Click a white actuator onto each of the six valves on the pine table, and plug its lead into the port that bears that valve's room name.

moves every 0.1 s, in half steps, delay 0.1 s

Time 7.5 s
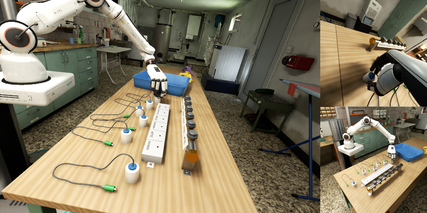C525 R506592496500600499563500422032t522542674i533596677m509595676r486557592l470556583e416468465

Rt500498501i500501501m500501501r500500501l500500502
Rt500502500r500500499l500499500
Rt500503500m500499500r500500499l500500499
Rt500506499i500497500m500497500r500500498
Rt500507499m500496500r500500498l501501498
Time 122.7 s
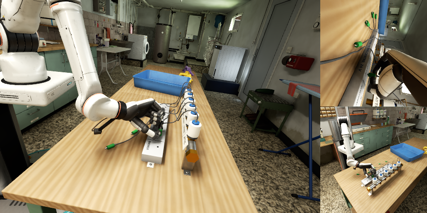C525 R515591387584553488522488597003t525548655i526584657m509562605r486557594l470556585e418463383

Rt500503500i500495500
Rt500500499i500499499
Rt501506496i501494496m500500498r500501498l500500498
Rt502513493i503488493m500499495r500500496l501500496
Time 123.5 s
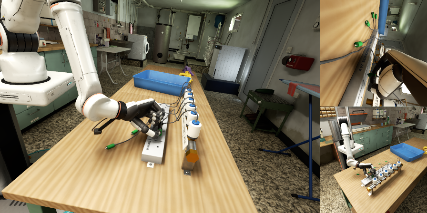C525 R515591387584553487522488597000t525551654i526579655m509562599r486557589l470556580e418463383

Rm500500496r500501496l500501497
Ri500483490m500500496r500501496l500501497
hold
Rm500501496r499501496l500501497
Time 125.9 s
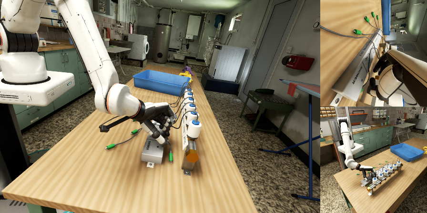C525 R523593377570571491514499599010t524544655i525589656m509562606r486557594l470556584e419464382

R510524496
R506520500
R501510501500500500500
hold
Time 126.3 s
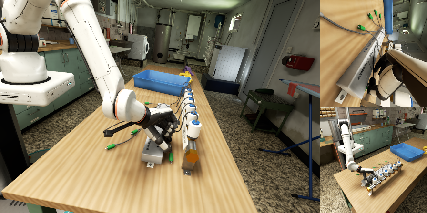C525 R525598375568573491513500599010t524544655i525590656m509562606r486557594l470556584e422468381

hold
Rt500504499i500498500
Rt500507500i500495501
Rt500506500i500495500
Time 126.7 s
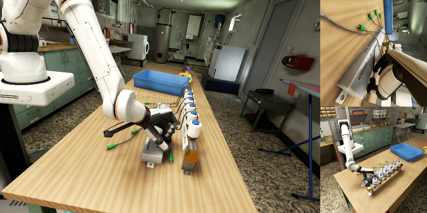C525 R525598376568573491513500599008t524546654i525589656m509561606r486557594l470556584e422469381

Ri500495500
Rt500502500i501494500
hold
Rt500503500i501494500
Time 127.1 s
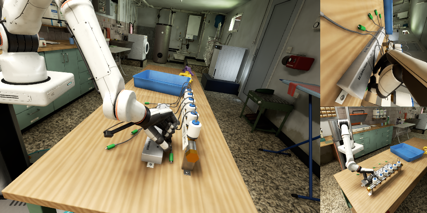C525 R525598376568573491513500599000t524551655i526583657m509561605r486557594l470556584e422469381

Rt500503500i500494499
Rt500504500i500494499
Rt500504499i500494499
Rt500505499i501494499
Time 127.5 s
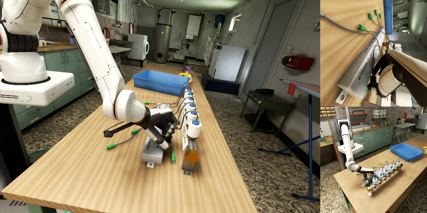C525 R525598376568573491513500599000t524554655i526577657m509561605r486557594l470556584e422469381

Rt500505499
Rt500501499i500499499
Rt501504498i501496498m500501499r500500499l501500499
Rt501506497i501493497m500500496r500500496l501500497
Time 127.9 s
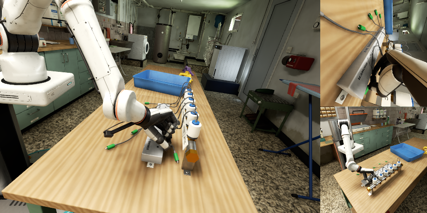C525 R525598376568573491513500599000t524555655i526576657m509561605r486557594l470556584e422469381

Rt501508496i501492496m500500495l501501496
R497496500m500500495r500500496l501501496
R497484500m500500495r500500496l501501496
R493468501m500500496r500501496
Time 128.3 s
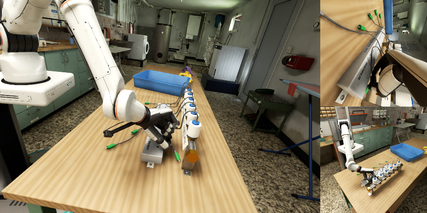C525 R525598375568573491513500599000t524555655i526575657m509562599r486557589l470557580e422468381

R481456503m500500496r500501496l500501497
R469452504m500500496r500501496l500501497
R466458504m500500496r500501496l500501497
R471468504m500500496r500501496l500501497
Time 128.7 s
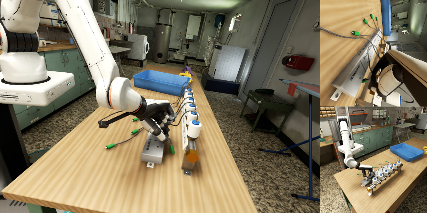C525 R519588376568573491514500599000t524555655i526575657m509562593r486558583l470558575e416460384

R484482503m500501497l500501497
Rm500501497r499502498
R497498500m500502498
Rr499502499
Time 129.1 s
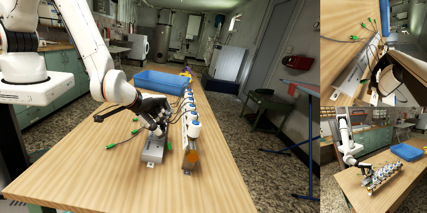C525 R517586376568573491513500599000t524555655i526575657m509563589r486560580l469559572e414458384

hold
hold
R495474494r500501499
R487452482
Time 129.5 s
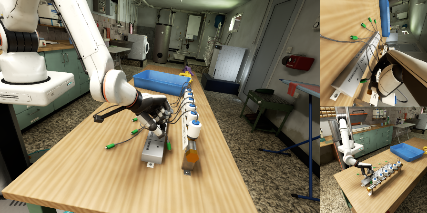C525 R517585376568573491513500599000t524555655i526575657m509564589r486561580l469559572e414458384

R473450457
R460468431
R453488414
R450502408
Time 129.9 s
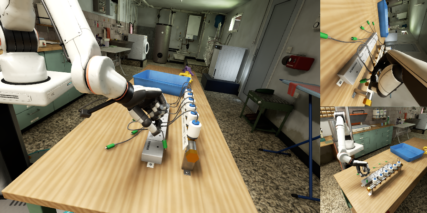C525 R510576362568573491513500599000t524555655i526575657m509564589r486561579l469559572e406454380

R450508405
R449510404
R449514406
R451520415
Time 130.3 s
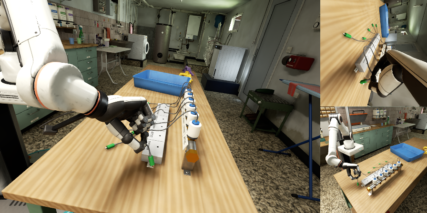C525 R499579342568573492513499599000t524555655i526575657m509564589r486561579l469559572e403458370

R461540444
R470556478
R476556506
R473548518
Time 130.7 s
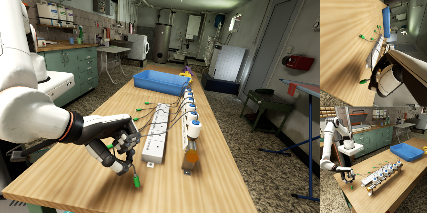C525 R492588334568573492513499599000t524555655i526575657m509564589r486561579l469559572e402464364

R473538521
R473532521
R475530520
R475530520
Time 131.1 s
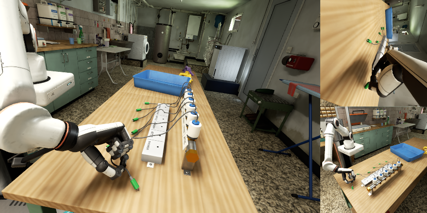C525 R486597339568573491513500599000t524555655i526575657m509564589r486561579l469559572e402466362

R476526518
R478524517
R487514512t501503498i501499498m500500503r500499502l501499502
Rt500495499i499508499m500499506r500499506l501497508
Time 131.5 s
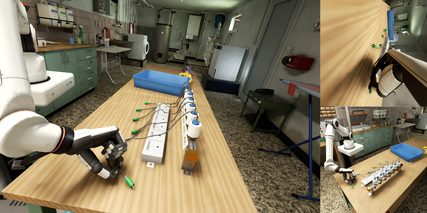C525 R482603342568573491513500599000t524555655i526575657m509564590r486561580l469559572e402467361

Rt500489500i498514500m500496512r500495510l501498507
Rt500488500i498513500m500498512r500497510l501498509
Rt500493500
Rm500501505r500500503
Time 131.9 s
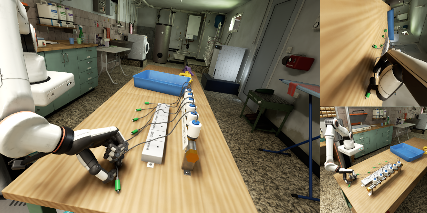C525 R482603342568573491513500599009t524545655i525589656m509561602r486557591l470556582e402467361

Rr500500502l500500502
R499494501i500499500
R497476503
R494452505
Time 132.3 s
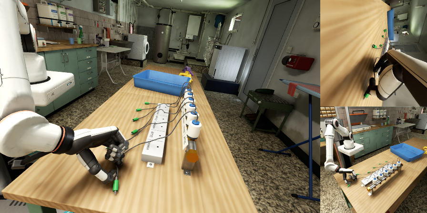C525 R482602342568573491513500599011t524543654i525590656m509561605r486557594l470556585e402466361

R493434507
R493426507
R494438505
R496454504
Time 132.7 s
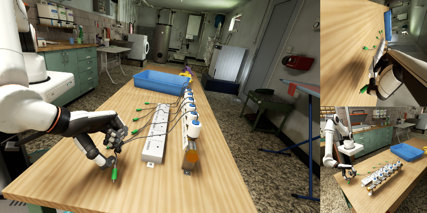C525 R481588343568573491514500599011t524544654i525590657m509561605r486557594l470556585e398458366

R497478503
R499492501500500500500
hold
hold
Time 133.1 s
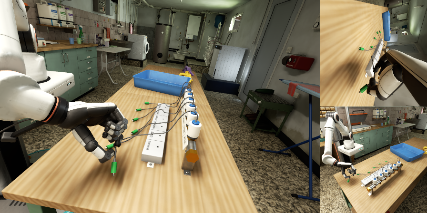C525 R481584343568573491514500599011t524544654i525590657m509561605r486557594l470556585e395454369

hold
hold
hold
R498518504
R497536508
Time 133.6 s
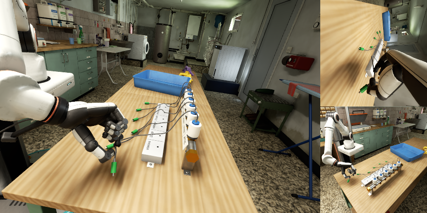C525 R481584343568573491514500599011t524544654i525590657m509561605r486557594l470556585e396455369

R495544512
R495544512
R495540510
R495532510
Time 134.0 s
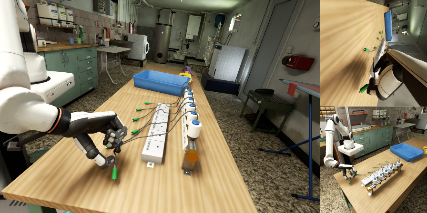C525 R480593345568573491513500599011t524544654i525590657m509561605r486557594l470556585e398459366

R495518507
hold
R499498501
hold
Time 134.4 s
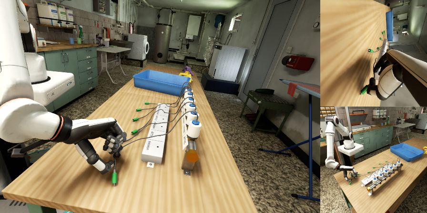C525 R479598346568573491514500599011t524543654i525590657m509561605r486557594l470556585e400461364

hold
Rt500496506i498506508
Rt500481518i497524519
Rt500458522i496545520
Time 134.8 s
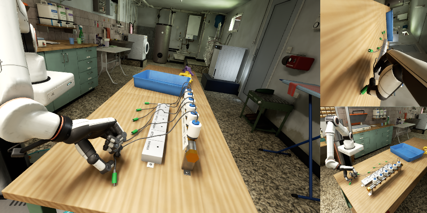C525 R479598346568573491514500599015t524541658i523594662m509561606r486557594l470556585e400461364

Rt499453514i499544510
Rt497462502i501526501
Ri501514497
hold
